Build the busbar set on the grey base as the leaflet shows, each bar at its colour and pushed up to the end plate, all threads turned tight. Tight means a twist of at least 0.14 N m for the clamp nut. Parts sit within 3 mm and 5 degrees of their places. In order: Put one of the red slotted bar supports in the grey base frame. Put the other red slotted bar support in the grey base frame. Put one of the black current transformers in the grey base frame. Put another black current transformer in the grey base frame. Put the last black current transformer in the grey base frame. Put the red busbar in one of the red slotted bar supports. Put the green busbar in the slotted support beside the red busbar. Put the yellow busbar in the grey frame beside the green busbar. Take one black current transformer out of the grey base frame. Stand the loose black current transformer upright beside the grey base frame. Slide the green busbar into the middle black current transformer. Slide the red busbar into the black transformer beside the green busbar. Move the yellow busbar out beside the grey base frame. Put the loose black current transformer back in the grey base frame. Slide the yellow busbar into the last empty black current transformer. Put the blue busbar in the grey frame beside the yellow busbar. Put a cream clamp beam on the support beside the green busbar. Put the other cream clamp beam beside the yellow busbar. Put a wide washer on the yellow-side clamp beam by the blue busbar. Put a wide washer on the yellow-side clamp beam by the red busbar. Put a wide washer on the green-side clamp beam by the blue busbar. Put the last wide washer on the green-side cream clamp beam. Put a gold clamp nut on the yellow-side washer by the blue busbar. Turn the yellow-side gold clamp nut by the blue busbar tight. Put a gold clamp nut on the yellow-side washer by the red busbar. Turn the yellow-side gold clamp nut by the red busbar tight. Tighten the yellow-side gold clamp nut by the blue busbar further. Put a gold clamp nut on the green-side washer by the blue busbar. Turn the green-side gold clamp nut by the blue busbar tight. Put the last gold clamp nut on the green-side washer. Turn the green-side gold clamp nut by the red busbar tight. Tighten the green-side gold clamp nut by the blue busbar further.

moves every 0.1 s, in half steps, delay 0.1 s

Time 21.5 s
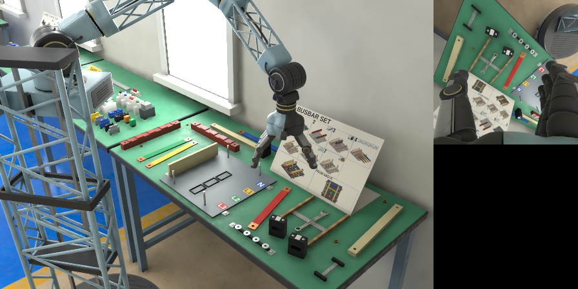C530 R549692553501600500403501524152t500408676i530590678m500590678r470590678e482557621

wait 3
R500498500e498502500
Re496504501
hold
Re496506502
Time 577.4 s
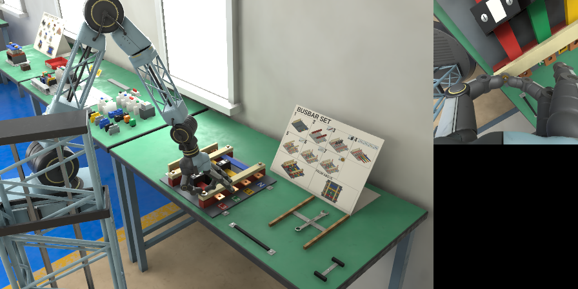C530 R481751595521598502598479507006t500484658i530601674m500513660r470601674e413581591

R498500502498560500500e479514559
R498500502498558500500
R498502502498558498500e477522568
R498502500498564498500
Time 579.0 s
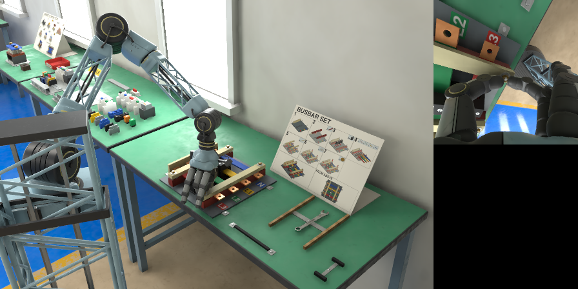C530 R481751595490598481456479413005t500484657i530599675m500513661r470599675e404612645

R500502500500502500500t500503498m500492495
R500502500500498500500t500501499m500497498
R498502500500460500500t500499500m500501500
R498500500500420500500
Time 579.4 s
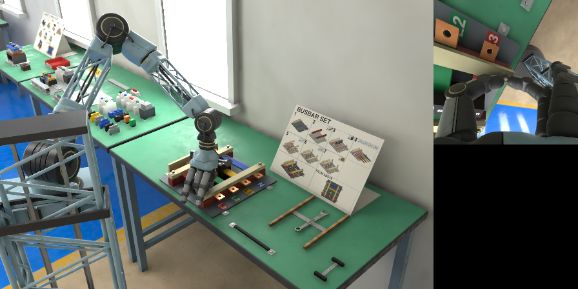C530 R481751595492598480465479409006t500484657i530599675m500514661r470599675e403611644

R496498501502400500500t500498500m500501500
R498500500502398500500t500498500m500501500
R498500498500400500500t500497500m500503500
R498498500500402500500i500508495r500508495
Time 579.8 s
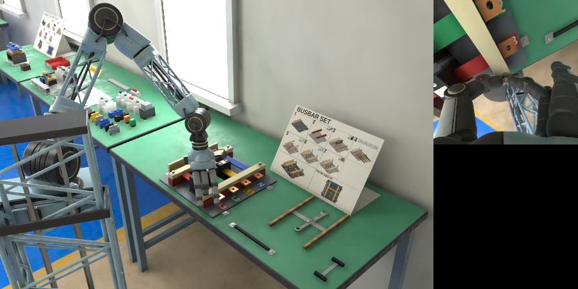C530 R481751595507598481537479409010t500482657i530599675m500515661r470599675e402598631

R498498500500410500500i500514491r500514491
R498498498502420500500i500518487m500501499r500519487
R498500500502426500500i500515489m500500499r500515489
R500498498502434500500t500500501i500512491r500511491
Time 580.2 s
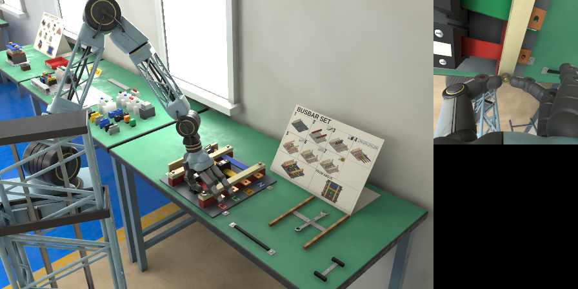C530 R481751595517598488579479443013t500481657i530614665m500517660r470615665e404589617

R500498498500440500500i500507494r500507494
R498498498500442500500i500504497e522480435
R498500498502444500500r500503498e521484441
R500500498502444500500e523486443
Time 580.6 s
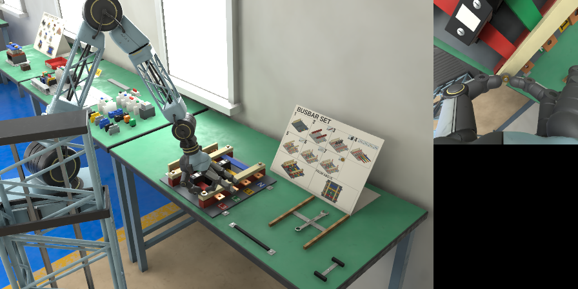C530 R481751595521598496597479485013t500481658i530624657m500517660r470623658e409583601

R500500500502444502500e523488441
R500500498502444502500e523492441
R500498498502444500500
R500498498500444500500e520494449
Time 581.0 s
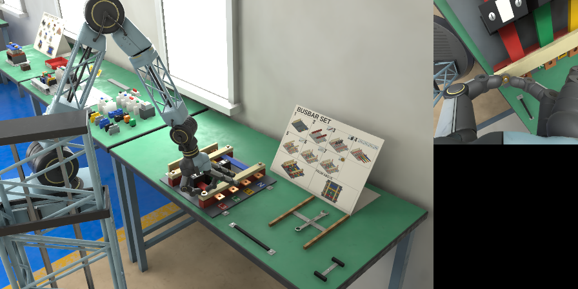C530 R481751595520598505594479525013t500481658i530625657m500517660r470625657e414581590

R502500498500442502500e519498459
R500502502502442502500t500502500m500498500
R502500498502440500500t500505500m500495500
R500498498502436500500
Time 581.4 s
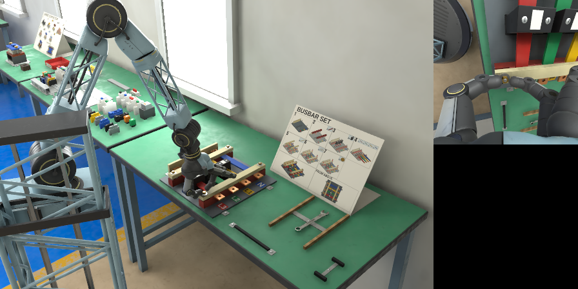C530 R481751595516598513575479563011t500482658i530625657m500516660r470625657e418580579

R500498500500436500500t500505500m500495500
R502500500500454500500t500500499m500499499
R502500500502480502500t500502498i500498501m500495497r500498502
R500500502502516502500t500504496i500494505m500492495r500494505
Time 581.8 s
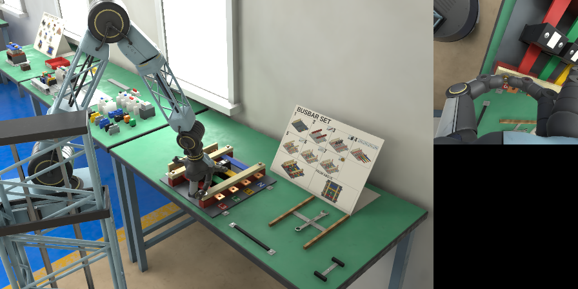C530 R481751595510598518545479587006t500483659i530624657m500513660r470625657e422581570

R500500500500550500500t500506496i500493506m500491495r500491508
R498500502498566500500t500507496i500492506m500491495r500492507
R498500502498566500500i500492506r500492506
R498500502500562500500i500492506r500492506
